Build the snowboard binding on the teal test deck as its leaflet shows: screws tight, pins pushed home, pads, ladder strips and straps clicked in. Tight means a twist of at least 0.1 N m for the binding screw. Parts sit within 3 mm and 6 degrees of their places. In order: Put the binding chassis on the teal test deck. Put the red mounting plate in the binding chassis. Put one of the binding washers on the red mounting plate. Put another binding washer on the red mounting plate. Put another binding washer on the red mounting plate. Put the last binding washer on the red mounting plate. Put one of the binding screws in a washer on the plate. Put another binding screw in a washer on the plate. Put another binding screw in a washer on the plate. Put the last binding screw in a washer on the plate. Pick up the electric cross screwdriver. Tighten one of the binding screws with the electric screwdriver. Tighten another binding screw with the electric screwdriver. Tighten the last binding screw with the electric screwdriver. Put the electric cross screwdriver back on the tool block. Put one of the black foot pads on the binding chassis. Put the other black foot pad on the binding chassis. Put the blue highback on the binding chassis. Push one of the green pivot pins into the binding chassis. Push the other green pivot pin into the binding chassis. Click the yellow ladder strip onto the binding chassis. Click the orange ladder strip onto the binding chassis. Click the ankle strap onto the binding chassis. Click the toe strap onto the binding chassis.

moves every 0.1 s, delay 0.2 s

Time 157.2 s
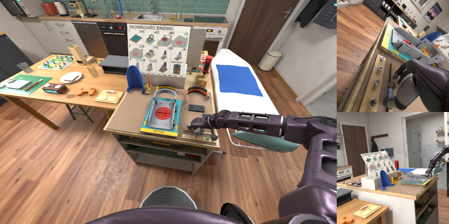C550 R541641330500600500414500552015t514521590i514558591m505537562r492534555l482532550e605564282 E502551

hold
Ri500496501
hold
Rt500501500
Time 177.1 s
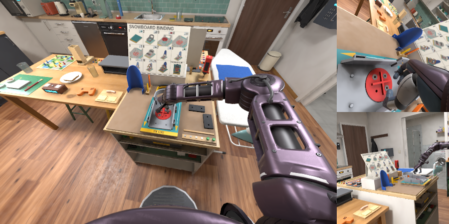C550 R501618354516599506445504584016t514519591i514560592m506537563r491534555l482533550e567551309 E502551

R546488493506505493500
R546490495505506496500
R545493497504506498500e534495480
R541495499503506500500e530496480
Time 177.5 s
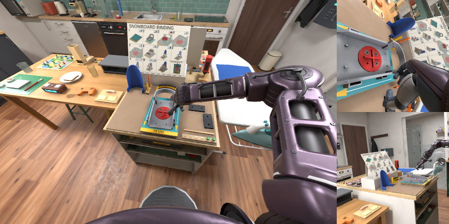C550 R521611350531594513452503588017t514519591i514560592m506537563r491534555l482533550e579544304 E502551

R531497500502505502500
R521498500502503502500
R510499500
R503499500500501500500
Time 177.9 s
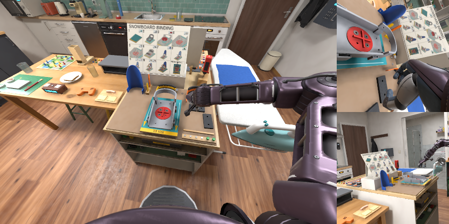C550 R538609350531594515459499591017t514519591i514560592m506537563r491534555l482533550e591543296 E502551

hold
hold
B500500501
B500499507
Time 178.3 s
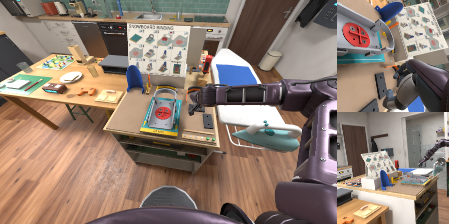C550 R541609350531594515461498592017t514519591i514560592m506537563r491534555l482533550e594543294 E502551

B501499520
B502498534
B502497547
B502496557
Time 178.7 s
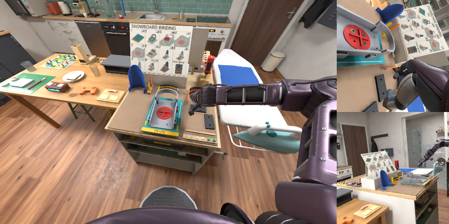C550 R541609350531594516461498592017t514519591i514560592m506537563r491534555l482533550e594543294 E502551

R499500499 B502495566
B503495570
B503495573
B503495572
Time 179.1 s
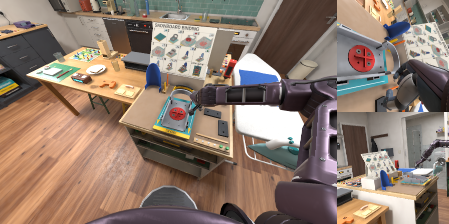C550 R541609350531594515461498592017t514519591i514560592m506537563r491534555l482533550e594543294 E502551

B503495568
B502495561
B502496552
B502497539
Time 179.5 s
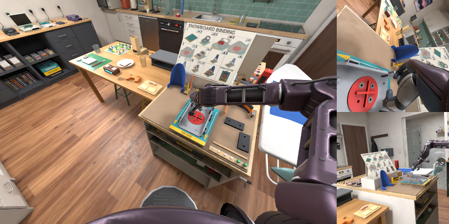C550 R541609350531594515461498592017t514519591i514560592m506537563r491534555l482533550e594543294 E502551

B501499526
B500500513
hold
hold
